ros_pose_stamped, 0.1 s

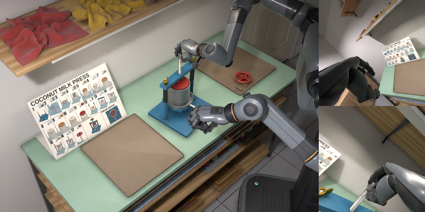R 635 -114 1129, 37 -29 -88, 69 -55 47, 19, tips 15 28 124, 25 65 125, 6 61 124, -13 41 58. L 490 397 1232, 34 0 -94, -94 0 -34, 24, tips 17 -18 124, 26 -74 125, 6 -44 75, -13 -40 66. Base. Camera 430 1316 2236, 15 -70 -70, -98 -21 0
right_pose: {position: {x: 0.6350, y: -0.1140, z: 1.1293}, orientation: {x: 0.873, y: 0.422, z: 0.107, w: 0.219}}
right_gripper: {position: 0.0189}
right_thumb: {thumb_x: 0.0150, thumb_y: 0.0278, thumb_z: 0.1237}
right_index: {index_x: 0.0251, index_y: 0.0650, index_z: 0.1251}
right_middle: {middle_x: 0.0056, middle_y: 0.0613, middle_z: 0.1236}
right_ring: {ring_x: -0.0134, ring_y: 0.0409, ring_z: 0.0580}
left_pose: {position: {x: 0.4899, y: 0.3968, z: 1.2319}, orientation: {x: -0.695, y: 0.698, z: -0.121, w: 0.121}}
left_gripper: {position: 0.0240}
left_thumb: {thumb_x: 0.0167, thumb_y: -0.0184, thumb_z: 0.1236}
left_index: {index_x: 0.0260, index_y: -0.0739, index_z: 0.1248}
left_middle: {middle_x: 0.0056, middle_y: -0.0439, middle_z: 0.0749}
left_ring: {ring_x: -0.0131, ring_y: -0.0404, ring_z: 0.0664}
base: {forward: 0.0000, left: 0.0000, turn_left: 0.000}

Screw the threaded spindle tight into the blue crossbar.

right_pose: {position: {x: 0.6358, y: -0.1115, z: 1.1290}, orientation: {x: 0.873, y: 0.422, z: 0.107, w: 0.218}}
right_gripper: {position: 0.0245}
right_thumb: {thumb_x: 0.0154, thumb_y: 0.0248, thumb_z: 0.1238}
right_index: {index_x: 0.0251, index_y: 0.0672, index_z: 0.1251}
right_middle: {middle_x: 0.0056, middle_y: 0.0659, middle_z: 0.1241}
right_ring: {ring_x: -0.0134, ring_y: 0.0409, ring_z: 0.0595}
left_pose: {position: {x: 0.4889, y: 0.3986, z: 1.2318}, orientation: {x: -0.695, y: 0.698, z: -0.122, w: 0.121}}
left_gripper: {position: 0.0245}
left_thumb: {thumb_x: 0.0168, thumb_y: -0.0178, thumb_z: 0.1236}
left_index: {index_x: 0.0254, index_y: -0.0735, index_z: 0.1248}
left_middle: {middle_x: 0.0056, middle_y: -0.0439, middle_z: 0.0750}
left_ring: {ring_x: -0.0132, ring_y: -0.0404, ring_z: 0.0665}
base: {forward: 0.0000, left: 0.0000, turn_left: -0.001}
